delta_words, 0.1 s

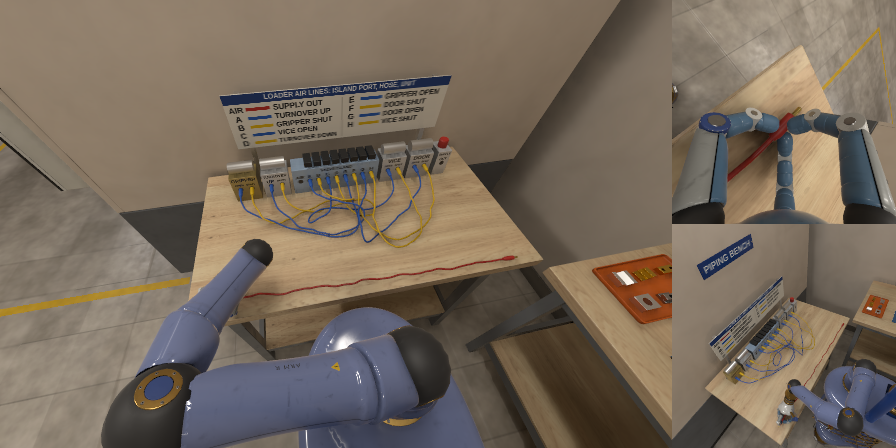R -330 693 268, -60 79 -11, -54 -29 79, 12, tips 0 -15 132, 11 6 130, -12 8 132. Base. Head -12 52. Camera 710, 0 79 62, 100 0 0

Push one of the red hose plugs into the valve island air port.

R up 18 tipnear 1 tipleft 5 close 12t500504498i499500500m506495496 B500500500
